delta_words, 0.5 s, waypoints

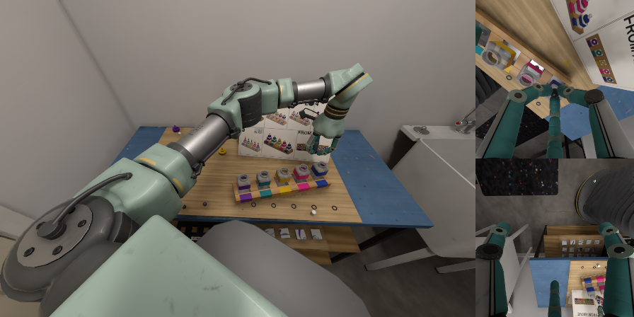R 521 290 -45, 0 100 0, -84 0 54, 142, tips 0 -82 147, 71 41 147, -71 41 147. L 286 407 417, 0 100 0, 19 0 98, 10, tips 0 13 145, 12 -6 145, -11 -6 145. Base. Head 32 47. Camera 568, 0 73 68, 100 0 0

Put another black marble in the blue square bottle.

R right 0 L left 1 away 1 tipaway 0 close 10t500492496i491506495m509506495 B499456500
